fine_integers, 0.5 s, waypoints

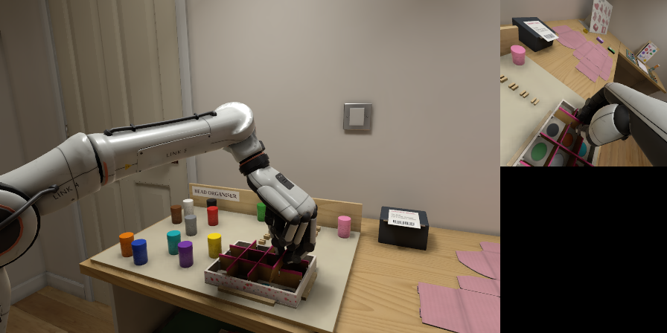R 546 -276 82, 0 11 -99, 2 -99 -11, 0, tips 22 58 176, 33 76 177, 9 76 177, -14 61 79, -31 59 72. Base. Camera -26 -471 410, 88 42 -22, 43 -90 -2
54588,-27587,8158,-30270,-284,34,0,2180,5841,17603,3344,7622,17698,933,7584,17695,-1405,6124,7945,-3097,5921,7194,0,0,0

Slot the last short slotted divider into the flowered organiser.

54660,-27865,7310,-30323,-187,-10,0,2550,9070,16180,3044,6322,17198,776,6189,16984,-1445,6089,7957,-3044,5918,7197,-28,0,-1
